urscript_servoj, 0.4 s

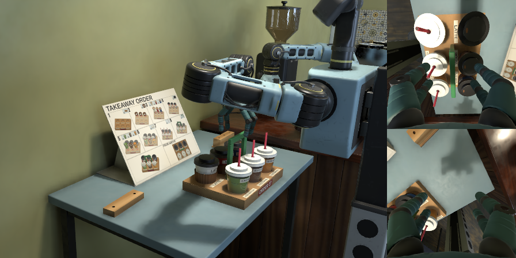R joints 133 72 -122 127 -74 90 -4, 375 -270 225, 0 0 -100, -57 -82 0, 86, tips 18 -51 131, 19 51 131, -19 51 131, -19 -51 131. L joints 100 31 -89 119 -79 91 85, 353 48 209, -1 0 -100, 100 -5 -1, 79, tips 19 49 131, 19 -46 132, -19 -45 132, -19 46 131. Torso joints 705. Base. Camera -223 1230 612, 51 -81 -30, -84 -54 4
servoj([2.3279, 1.2506, -2.1289, 2.2099, -1.2996, 1.5733, -0.0737]) # right
rq_move(59) # right
set_thumb([0.018, -0.051, 0.131]) # right
set_index([0.019, 0.051, 0.131]) # right
set_middle([-0.019, 0.051, 0.131]) # right
set_ring([-0.019, -0.051, 0.131]) # right
servoj([1.7517, 0.5425, -1.5520, 2.0795, -1.3730, 1.5907, 1.4914]) # left
rq_move(74) # left
set_thumb([0.019, 0.049, 0.131]) # left
set_index([0.019, -0.046, 0.132]) # left
set_middle([-0.019, -0.045, 0.132]) # left
set_ring([-0.019, 0.046, 0.131]) # left
set_torso([0.705])
set_base([0.000, 0.000, 0.0000])

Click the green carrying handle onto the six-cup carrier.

servoj([2.3283, 1.2515, -2.1290, 2.2102, -1.3001, 1.5740, -0.0741]) # right
servoj([1.7605, 1.0188, -1.5041, 2.3086, -1.3376, 1.6765, 1.2557]) # left
rq_move(59) # left
set_thumb([0.019, 0.051, 0.131]) # left
set_index([0.019, -0.051, 0.131]) # left
set_middle([-0.019, -0.052, 0.131]) # left
set_ring([-0.019, 0.051, 0.131]) # left
